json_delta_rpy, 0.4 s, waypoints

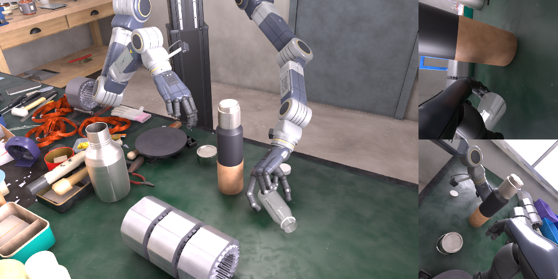R 459 -131 166, 0 0 -100, 91 42 0, 73, tips 15 3 124, 24 91 125, 6 91 125, -10 40 66, -22 39 59. L 716 47 24, 59 5 -81, -8 100 0, 74, tips 15 -2 124, 24 -91 125, 7 -91 126, -10 -40 66, -21 -39 60. Camera 1317 -234 646, -82 17 -55, 24 97 -5

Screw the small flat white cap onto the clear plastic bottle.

{"right": {"position": {"x": 0.0, "y": 0.1, "z": 0.0}, "thumb": {"thumb_x": 0.0, "thumb_y": -0.2, "thumb_z": 0.0}, "index": {"index_x": 0.0, "index_y": 0.2, "index_z": 0.0}, "middle": {"middle_x": 0.0, "middle_y": 0.2, "middle_z": 0.0}, "ring": {"ring_x": -0.1, "ring_y": 0.1, "ring_z": -0.8}, "little": {"little_x": 0.2, "little_y": 0.0, "little_z": 0.1}}, "left": {"position": {"x": 0.2, "y": 0.2, "z": 0.4}, "grip": 0.62, "thumb": {"thumb_x": 0.2, "thumb_y": -11.7, "thumb_z": 0.1}, "index": {"index_x": -0.1, "index_y": 7.8, "index_z": 0.0}, "middle": {"middle_x": 0.0, "middle_y": 7.4, "middle_z": -0.5}, "ring": {"ring_x": 0.0, "ring_y": 0.0, "ring_z": -1.0}, "little": {"little_x": 0.1, "little_y": -0.5, "little_z": -1.0}}}
